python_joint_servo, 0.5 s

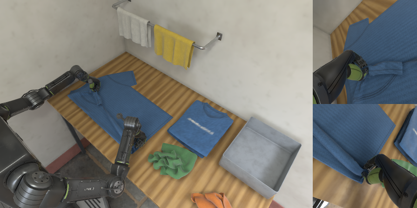R joints 41 21 -32 84 34 -103 29, 503 -177 840, -48 0 -88, 88 0 -48, 0, tips 16 47 121, 21 60 126, 4 56 124, -12 53 122, -28 55 109. L joints 47 29 -26 64 36 -76 9, 615 318 844, -20 -2 -98, -98 -1 20, 0, tips 17 -46 121, 19 -60 125, 5 -57 124, -12 -53 122, -27 -56 109. Torso joints 433. Base. Camera 138 -687 1924, 48 43 -76, 67 -74 0
right.servo_j([0.723, 0.361, -0.566, 1.472, 0.592, -1.789, 0.498])
right.gripper.move(0.000)
right.move_thumb(0.016, 0.047, 0.121)
right.move_index(0.021, 0.060, 0.126)
right.move_middle(0.004, 0.056, 0.124)
right.move_ring(-0.012, 0.053, 0.122)
right.move_little(-0.028, 0.055, 0.109)
left.servo_j([0.827, 0.503, -0.461, 1.122, 0.629, -1.333, 0.159])
left.gripper.move(0.000)
left.move_thumb(0.017, -0.046, 0.121)
left.move_index(0.019, -0.060, 0.125)
left.move_middle(0.005, -0.057, 0.124)
left.move_ring(-0.012, -0.053, 0.122)
left.move_little(-0.027, -0.056, 0.109)
torso.move(0.433)
base.move(0.000, 0.000, 0.000)

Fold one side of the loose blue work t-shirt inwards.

right.servo_j([0.715, 0.365, -0.564, 1.486, 0.593, -1.793, 0.502])
right.move_thumb(0.019, 0.074, 0.105)
right.move_index(0.020, 0.038, 0.117)
right.move_middle(0.004, 0.049, 0.121)
left.servo_j([0.814, 0.509, -0.458, 1.139, 0.630, -1.335, 0.165])
left.move_thumb(0.019, -0.071, 0.107)
left.move_index(0.020, -0.039, 0.117)
left.move_middle(0.005, -0.049, 0.120)
